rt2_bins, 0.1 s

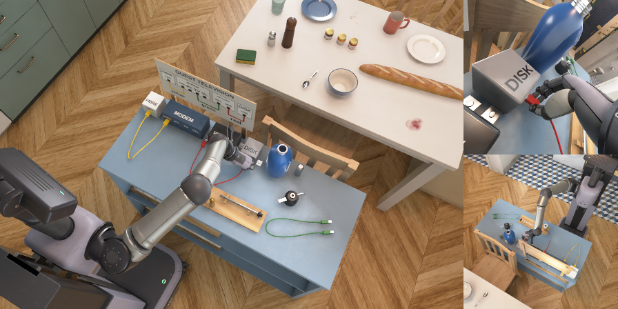R 595 -310 40, 18 1 -98, 0 -100 -1, 10, tips 11 26 104, 20 48 104, 4 49 105, -8 36 47. Base. Camera 56 -512 1352, 38 19 -91, 47 -88 1

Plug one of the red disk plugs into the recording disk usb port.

0 130 128 128 128 128 128 255 128 128 128 128 127 128 128 126 128 128 128 128 128 128 128
